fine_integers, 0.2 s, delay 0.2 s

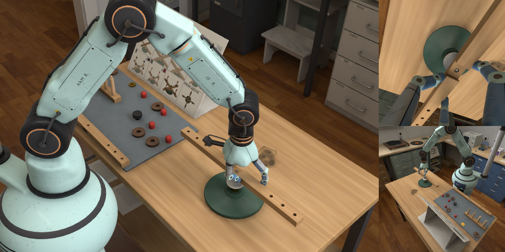R 269 -390 110, 2 0 -100, 96 -26 2, 74, tips 0 -1 144, 54 40 146, -54 40 146. Base. Camera -504 -771 1039, 62 44 -65, 57 -82 -1
26914,-39022,11022,24871,18994,237,7405,0,-59,14370,5413,3972,14579,-5412,4007,14595,0,0,0

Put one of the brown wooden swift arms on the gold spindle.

26931,-39042,10556,24874,18989,264,7502,0,1447,13355,5360,3071,14650,-5362,3073,14647,-3,0,1
